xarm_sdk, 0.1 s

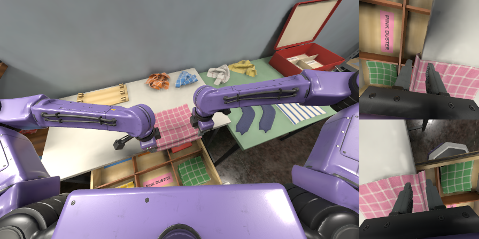R 364 -98 157, 0 0 -100, -95 -31 0, 30. L 295 108 158, 0 0 -100, 95 30 0, 31. Base. Camera 118 -2 649, 53 -2 -85, -3 -100 0
right.set_servo_cartesian([363.8, -98.1, 157.4, 179.7, -0.1, -72.1])
right.set_gripper_position(271)
left.set_servo_cartesian([295.3, 108.0, 157.6, -179.8, -0.1, 107.6])
left.set_gripper_position(282)
base.move(0.0, 0.0, 0.0)

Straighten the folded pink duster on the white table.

right.set_servo_cartesian([393.2, -88.0, 162.3, 179.7, -0.2, -72.1])
right.set_gripper_position(319)
left.set_servo_cartesian([325.7, 117.0, 162.5, -179.9, -0.2, 107.7])
left.set_gripper_position(317)
base.move(0.1, 0.0, 0.0)
